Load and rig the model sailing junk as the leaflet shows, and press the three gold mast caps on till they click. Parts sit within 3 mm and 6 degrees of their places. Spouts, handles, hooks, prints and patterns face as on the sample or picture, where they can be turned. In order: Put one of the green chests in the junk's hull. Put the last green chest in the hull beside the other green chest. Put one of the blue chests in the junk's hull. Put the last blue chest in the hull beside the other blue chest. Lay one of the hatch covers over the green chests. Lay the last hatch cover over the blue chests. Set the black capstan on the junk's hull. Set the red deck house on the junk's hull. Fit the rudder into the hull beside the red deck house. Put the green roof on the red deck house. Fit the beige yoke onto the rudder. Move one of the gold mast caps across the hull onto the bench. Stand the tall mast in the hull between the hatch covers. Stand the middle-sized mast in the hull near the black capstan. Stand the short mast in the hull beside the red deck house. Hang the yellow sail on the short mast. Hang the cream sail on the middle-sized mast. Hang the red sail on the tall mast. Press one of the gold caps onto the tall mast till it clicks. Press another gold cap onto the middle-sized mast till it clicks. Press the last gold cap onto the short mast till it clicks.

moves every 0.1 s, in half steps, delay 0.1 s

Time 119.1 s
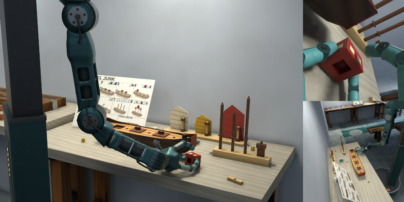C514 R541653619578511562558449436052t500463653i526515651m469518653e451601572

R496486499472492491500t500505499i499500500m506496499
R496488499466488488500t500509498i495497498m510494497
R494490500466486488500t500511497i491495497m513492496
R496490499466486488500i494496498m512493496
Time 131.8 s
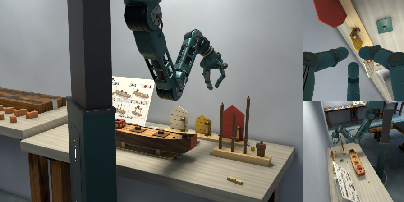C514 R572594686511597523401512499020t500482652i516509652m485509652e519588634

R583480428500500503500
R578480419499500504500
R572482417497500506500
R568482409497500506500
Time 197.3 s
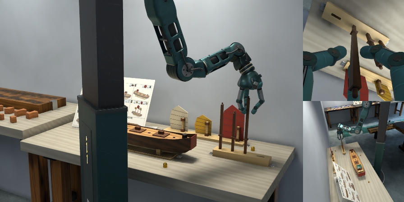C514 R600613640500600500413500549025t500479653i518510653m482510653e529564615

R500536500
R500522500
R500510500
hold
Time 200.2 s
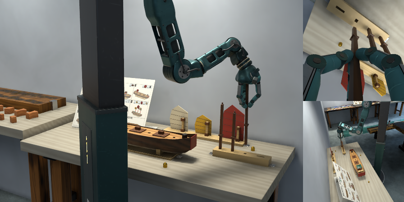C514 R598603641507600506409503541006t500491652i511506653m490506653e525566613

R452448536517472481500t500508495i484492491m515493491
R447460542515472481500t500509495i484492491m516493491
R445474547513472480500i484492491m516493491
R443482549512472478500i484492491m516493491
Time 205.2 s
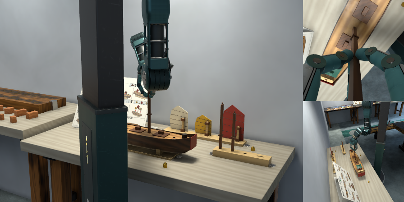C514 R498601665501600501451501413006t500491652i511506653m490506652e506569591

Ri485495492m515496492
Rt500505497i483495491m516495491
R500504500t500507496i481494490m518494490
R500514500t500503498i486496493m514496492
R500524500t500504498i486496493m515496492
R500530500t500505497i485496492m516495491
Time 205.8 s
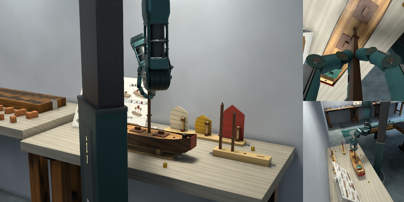C514 R498602665501600501451501413006t500491652i511506653m490506652e506569591

R500532500t500506497i483495491m517495490
R502528499t500507497i482494491m518494490
R502524499i482495491m517495490
Ri482495491m517495491
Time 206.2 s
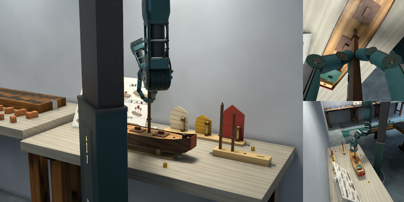C514 R498606666501600501451502413005t500491652i511506653m490506652e506569589

Rt500509495m514492492
hold
hold
R499520498
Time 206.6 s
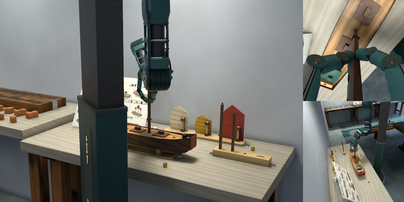C514 R498606666501600501451502413005t500492651i511506653m490506652e506569589

R499522498
hold
hold
R499512498
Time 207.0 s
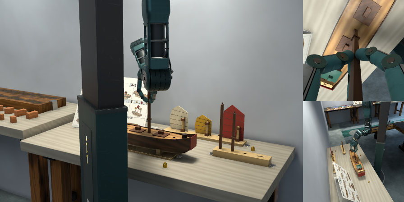C514 R498607666501600502451502413005t500492651i511506653m490506652e506569589

R499504498t500506497i488493494m510494494
R500502500t500502499i496498498m504498498
Rt500499500i501500500m499500500
hold
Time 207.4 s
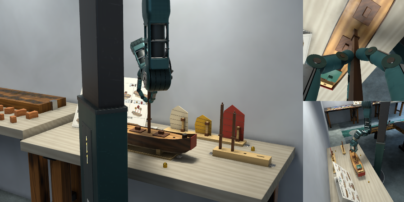C514 R498606666501600501451501413007t500491652i512507653m489506652e506569589

Rt500498500i501501500m499501500
Rt500498499i502501499m498501499
Rt500493499i505503499m495503499
Rt500492500i506503499m494503499
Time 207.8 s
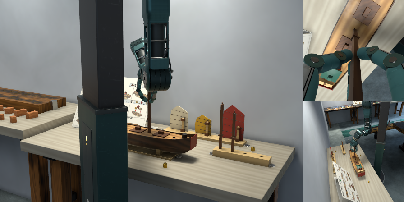C514 R498606665501600501451502413011t500489651i514508653m487507652e506569589

Rt500493501i503502500m496502500
Rm498501501
hold
hold
R502490499t500497501i501501500m499501500
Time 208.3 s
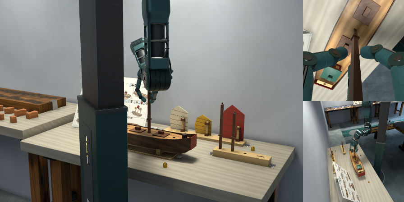C514 R498606665501600501451501413023t500481652i518510653m482510652e506569589

R502472499
R500454500
R498440501
R500426500
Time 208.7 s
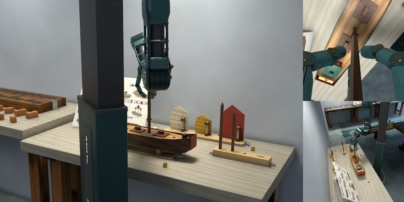C514 R498600665501600501451501413027t500478653i519511653m482511652e506569591

R500414500
R501408502
R505412505t500501500i499500500m501500500
R539444520498512501500
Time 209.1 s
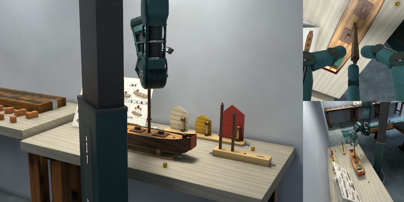C514 R498582665501600501451502413027t500478653i519511653m481511652e503570601

R575480537498524501500
R597506547498532501500
R599518549499536498500
R598524545499538498500
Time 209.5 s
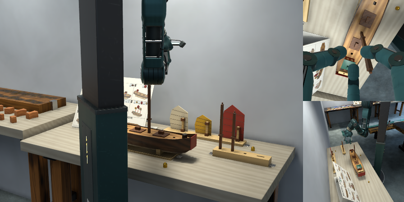C514 R513578673500600500437500423025t500479653i518511653m482510652e503569614

R598526539502538499500
R598526524502538499500
R598528509501538498500
R599528490501538498500
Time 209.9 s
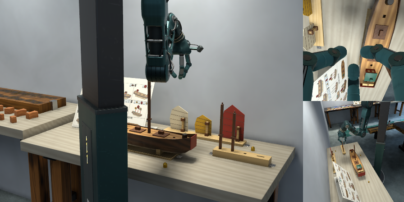C514 R534583680500600500418500443025t500479653i518511653m482510652e507567620

R597528475502538499500
R590528458500538500500
R584528443499538498500
R578528432499538498500
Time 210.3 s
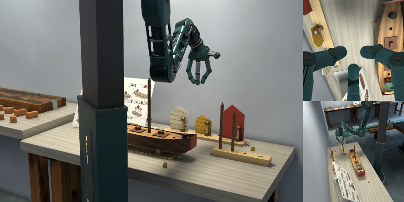C514 R554588673499600500406499467025t500479653i518510653m482510652e512567619

R577526428499536498500
R573528429499534498500
R567530435499528498500
R548530451499518498500
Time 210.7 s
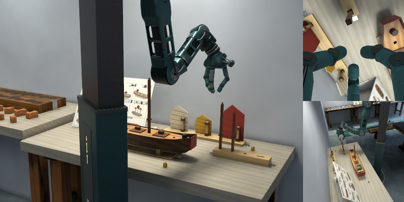C514 R569594659500600500400500492025t500479653i518511653m482510652e514568614

R529528469500508500500
R511516488
R503506497
R500500500499500498500
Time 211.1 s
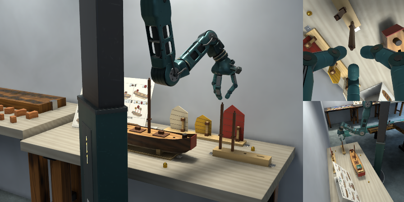C514 R575599653499600500400499498025t500479653i518511653m482510652e515568611

hold
R501502502
R502518501
R504538501500502500500
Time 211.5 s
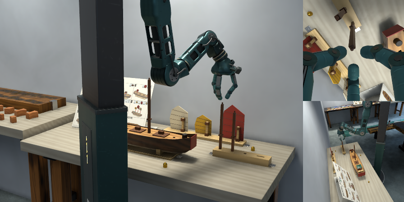C514 R575599653500600500400500498025t500479653i518511653m482510652e514568610

R504566499
R502584499
R499594498
R500590500499500498500
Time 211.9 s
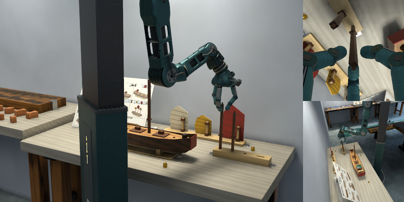C514 R576614653500600500400500499025t500479653i518510653m482510652e512569608

R499574498
R500552500
R500534500
R500522500
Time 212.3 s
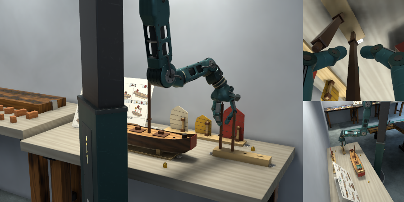C514 R575628653500600499400500499025t500479653i518510653m482510652e511569607

R500510500
hold
hold
Rt500506500i496497500m504498500
hold
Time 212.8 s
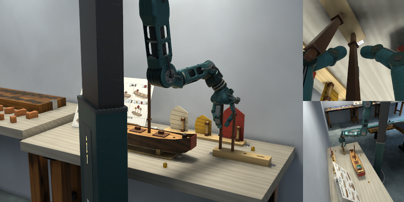C514 R575630653501600499400501499025t500479653i518510653m482510652e511569607

Rt500506500i495497500m504498500
Rt500506500i495497500m504497500
Rt500506500i495497500m504497500
Rt500501500i495497500m504497500
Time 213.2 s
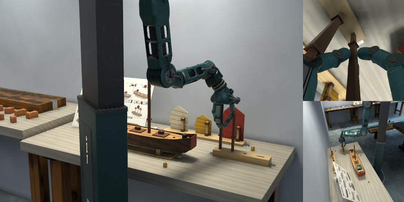C514 R576630653501600499400501499013t500486653i513508653m486508653e511569607

Ri495497500m501500500
Rt500505498i496498498m504497498
Rt500510495i492495494m509495494
Rt500511495i491495493m511493493
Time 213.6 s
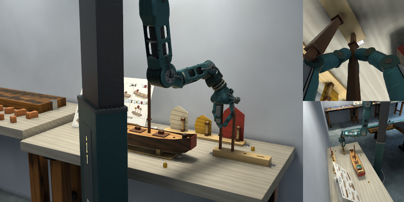C514 R575630653501600499400501499009t500487653i510506654m488507653e511569607

hold
hold
R500488500i492495495
R500474500
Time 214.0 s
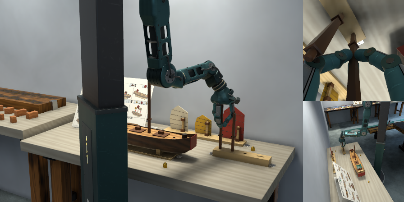C514 R576630653501600499400501499007t500489653i509505652m488507652e511569607

R500462500
R496454501
R470448513
R441448525
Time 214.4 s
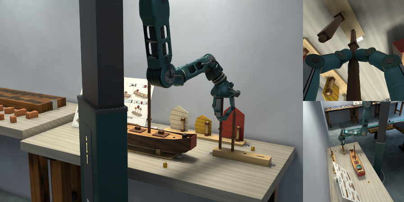C514 R575621653501600499400501499007t500489653i509505652m488507652e511569607

R418452532
R405456533501500502500t500511495i490494494m512492493
R399458525t500512494i488493493m514491492
R398460508m514491491
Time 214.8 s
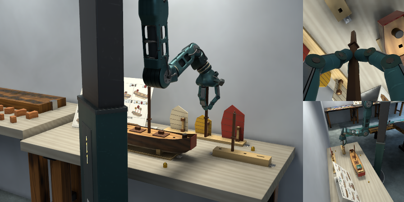C514 R557611660501600500400501499007t500489653i509505652m488507652e507569605

R399462487m514491491
R403462472m514490491
R407464460501500502500m514491492
R417472455m514491492
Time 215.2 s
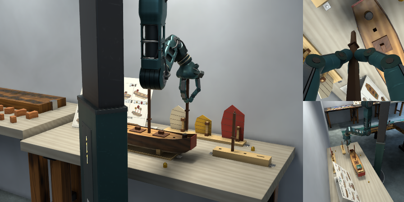C514 R537603657501600500400501499007t500489653i509505652m488507652e503570598

R438488464m514490492
R460502476m514490491
R480506489m514490491
Rt500509496i492495495m510492494
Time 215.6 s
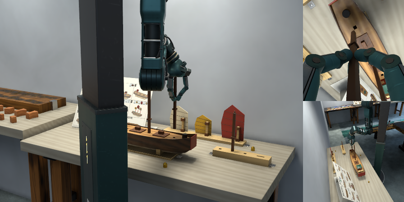C514 R525601650501600500400501499007t500489653i509505652m488507652e503569589

Rm510493494
R500502500501500502500m510492494
Rm510492494
R500500500m510492494
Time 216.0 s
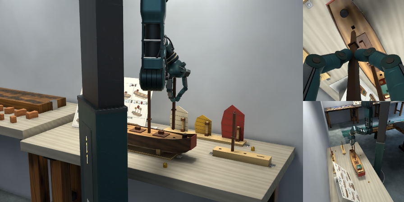C514 R525601650500600500400500499007t500489653i509505652m488507652e503569589

Rm510492494
R502508499498504499500m510492494
R504516499498506499500m510492494
R502516499498506499500m510492494
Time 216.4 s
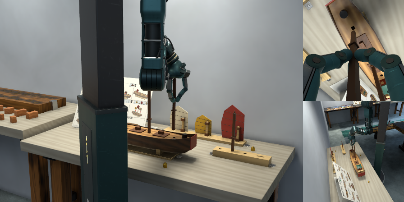C514 R525602650500600500400500500007t500489653i509505652m488507652e503569589

R502514499m510492494
Ri492496496m510492494
Rm510492494
Rm510492494
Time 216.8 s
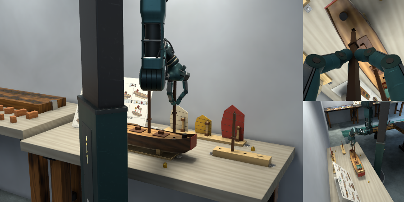C514 R525605650501600499400501502007t500489653i510505652m488507653e503569589

Rm510492494
R500502500m510492494
R500510500m510492494
R500518500500502500500m510491494
R500518500t499509496m510491494
R500516500t499509496m510491494
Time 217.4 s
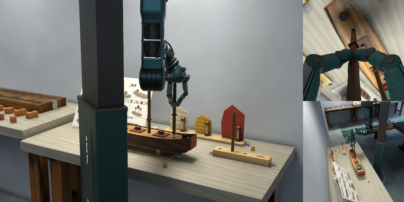C514 R525607650501600499400501503007t500489653i510505652m488507653e503569588

R500514500m510491493
R500512500m510491493
R500512500t499509495m510491493
R500510500m510491494
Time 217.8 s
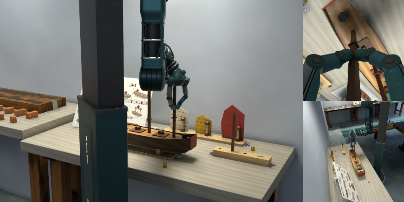C514 R525610650501600499400501503007t500489653i510505652m488507652e502569587

R499506498m510491494
Rt499509496m510491494
Ri491495495m511491493
Rt499511495i490495494m512490492
R500504500t499512494i488493493m514489491
R500512500t499512494m514489491
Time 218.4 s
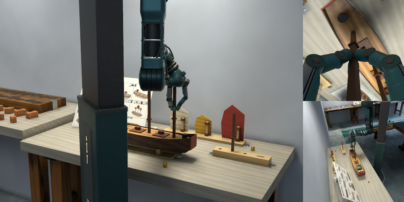C514 R525611650501600499400501503007t500489653i509505652m488507652e502569587

R500524500t499511495i490495494m513489492
R500530500t499512494i488494493m513489491
R500532500t499512494i488494493m513489491
R500528500t499512494i488494493m513489491
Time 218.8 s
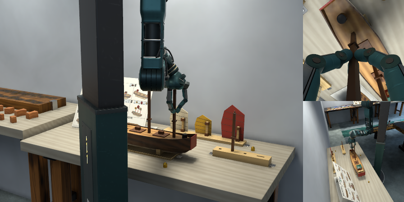C514 R525614650501600499400501503007t500489653i509505652m488507652e502569586

R500522500t499512494m513489491
R500520500t499512494i489494493m513489491
Ri487493492m514492492
hold
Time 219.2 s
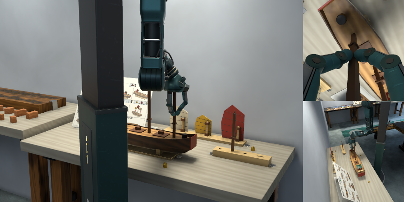C514 R525616650501600499400501503006t500490653i509505652m488507652e502568586

hold
R500520500
R500522500
hold
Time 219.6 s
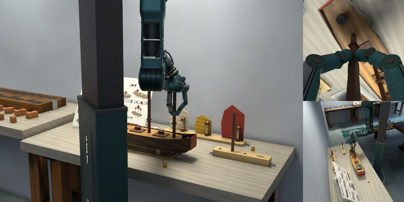C514 R525616650501600499400501503006t500490653i509505652m488507652e502569586

hold
R500512500
R500504500t500509496i490494495m511494495
R500504500t500503498i497498498m504498498
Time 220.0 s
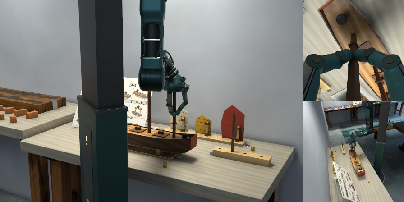C514 R525616650501600499400501503006t500489653i509505652m488507652e502569586

R500504500t500499500i501500500m500500499
Rt500499500i501501500m499500500
Rt500498500i501501500m499501500
Rt500498500i502501500m498501500
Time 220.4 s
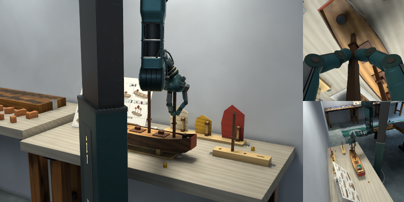C514 R525616650501600499400501503010t500488653i510506652m487508652e502569586

Rt500493500i505503500m495503500
Ri506503500m494503500
Rt500495499m497502500
Rm500500501
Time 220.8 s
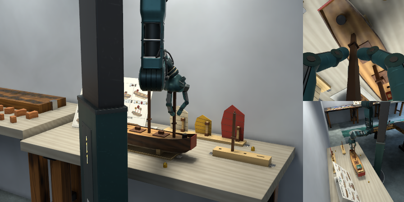C514 R525616650501600499400501503020t500482653i514508652m483510652e502569586

Rm501499500
hold
hold
R500490500t500498500i502501500m499501500
R500472500
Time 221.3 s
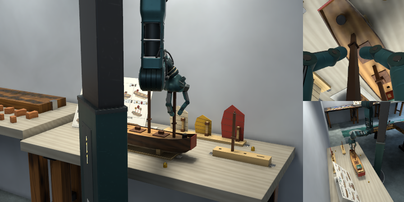C514 R525616650501600499400501503023t500480652i517510652m483510652e502569586

R501454502
R501440502
R500426500
R500418500
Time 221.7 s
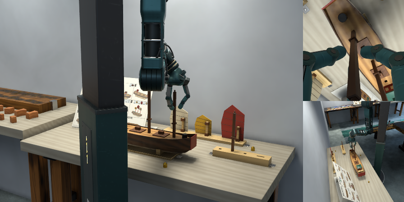C514 R525608650501600499400501503026t500478652i518511652m482511653e503569588

R502440499
R502474501
hold
hold
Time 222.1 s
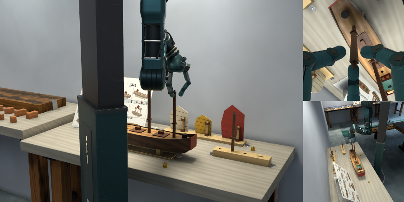C514 R525596650501600499400501503027t500478652i518511652m482511653e503569593

hold
R500492500501492496500i501501500m499500500
R498484501500484494500
R496474499498476492500
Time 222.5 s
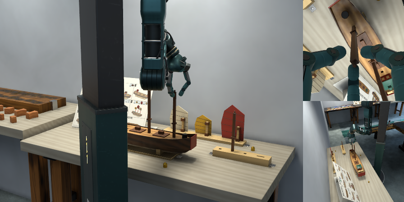C514 R526595650502600499400502501027t500478652i519511652m481511653e503569593

R496470499497472490500
R498466501497468488500
R498468501495470491500
R498472501496476493500
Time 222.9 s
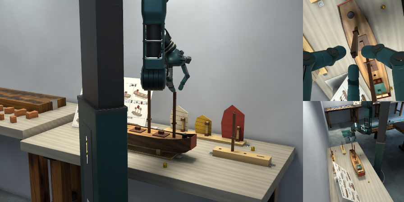C514 R525589650509600498402508482028t500478652i519511652m481511653e504569592

R501480502498484494500t500501500i499499500m501499500
R519490507499494498500t500502499i496498498m505497498
R541498513500506500500t500501500i499499500m501499500
R571500521502520501500t500502499i497498499m504498498
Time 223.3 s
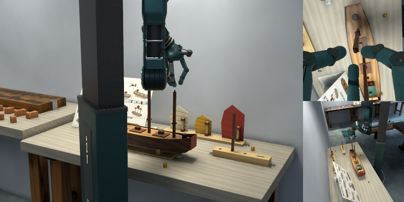C514 R526585650513599498405512470026t500479652i518511652m482510652e504569594

R593500526505528503500t500505499i494497498m506496497
R607500526505532505500t500500501i501500501m498501501
R614500520505536505500
R615498509505538505500t500497501
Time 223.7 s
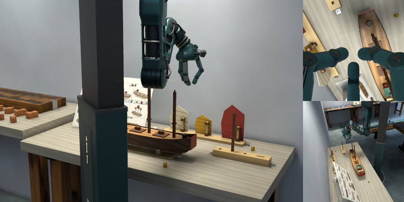C514 R543585655510600498401509487017t500482651i514508651m487508650e505570604

R612498499503538503500
R612500483503540503500
R608506471503540503500
R600524463503538503500
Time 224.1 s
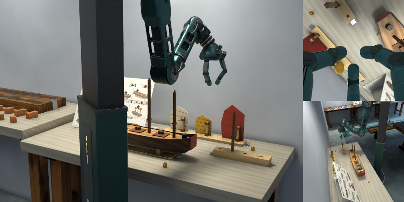C514 R567585655505600499401505514025t500479652i518510652m482510653e515567616

R587548463503536503500
R562574470503534503500
R538586481501528504500
R516576491501518502500
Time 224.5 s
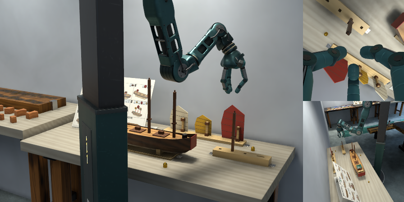C514 R585594648501600500408501540025t500479652i518510652m482510653e523566616

R506552498500510500500
R500528500
hold
hold
